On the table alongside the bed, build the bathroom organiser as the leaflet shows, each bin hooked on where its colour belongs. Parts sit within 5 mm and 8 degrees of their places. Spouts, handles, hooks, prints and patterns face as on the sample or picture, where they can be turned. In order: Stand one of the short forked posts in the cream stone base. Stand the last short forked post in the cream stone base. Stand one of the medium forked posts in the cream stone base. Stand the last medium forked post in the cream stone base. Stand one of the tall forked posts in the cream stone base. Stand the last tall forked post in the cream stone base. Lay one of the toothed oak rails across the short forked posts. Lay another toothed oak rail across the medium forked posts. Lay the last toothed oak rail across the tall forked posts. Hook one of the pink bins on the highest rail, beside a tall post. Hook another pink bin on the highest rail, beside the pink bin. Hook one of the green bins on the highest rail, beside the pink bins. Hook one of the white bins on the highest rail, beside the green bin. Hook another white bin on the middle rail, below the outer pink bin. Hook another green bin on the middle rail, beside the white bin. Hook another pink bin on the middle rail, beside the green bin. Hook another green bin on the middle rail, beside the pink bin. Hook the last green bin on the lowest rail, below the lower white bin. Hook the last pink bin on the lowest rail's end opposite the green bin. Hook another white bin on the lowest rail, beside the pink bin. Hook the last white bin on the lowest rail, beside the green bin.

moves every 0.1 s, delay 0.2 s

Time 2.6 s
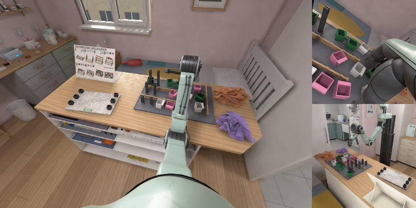C547 R546620400500600500535500594115t519487648i527625649m505626650r484626645e528632320

hold
B498500504
B492500513
B483500525
R497498498 B475499537
B469499548
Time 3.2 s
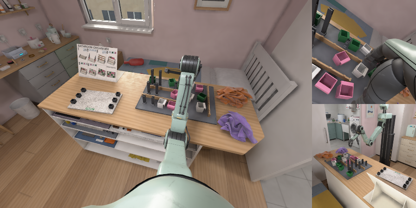C547 R546620399500600500535501594115t519487648i527625649m505626650r484626645e528632320

B465498554
R500500500 B463498557
B462498558
B463498556
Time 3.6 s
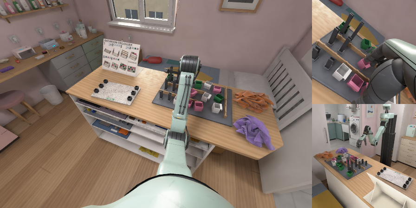C547 R546620400500600500535500594115t519487648i527625649m505626650r484626645e531632321

B465498553
B470499545
B477499535
B485499524
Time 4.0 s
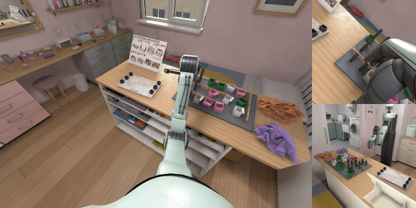C547 R546620400500600500535500594115t519487648i527625649m505626650r484626645e530632322

B492500512
R503501501 B498500506
B501500512
B501500524
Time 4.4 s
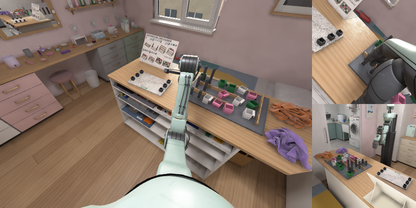C547 R546620400500600500535500593115t519487648i527625649m505626650r484626645e528632320

R498500501 B500500536
B499500545
R497499500 B500500551
B500500556
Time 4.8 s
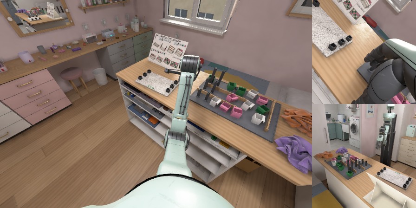C547 R546620400500600500535500594115t519487648i527625649m505626650r484626645e529632319

B500500560
B500500561
R499500499 B500500560
B500500556
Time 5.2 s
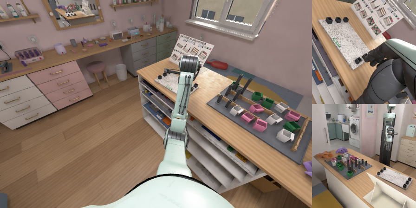C547 R546620400500600500535500594115t519487648i527625649m505626650r484626645e530631319

B500500550
R501500500 B500500542
R501500500 B500500533
B500500523
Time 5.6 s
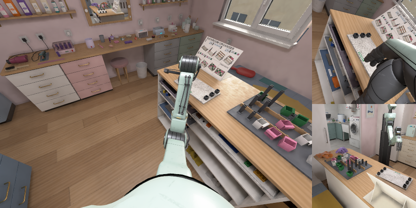C547 R546620400500600500535500594115t519487648i527625649m505626650r484626645e529632320

R502500499 B500500512
B502500501
B508500493
R501500501 B516499486
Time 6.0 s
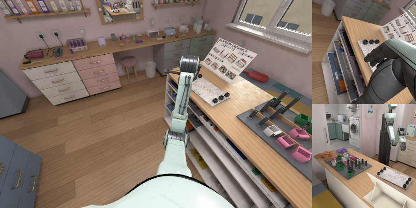C547 R546620400500600500535500593115t519487648i527625649m505626650r484626645e528632320

B525499479
R502502502 B532499474
B538499469
B544498463
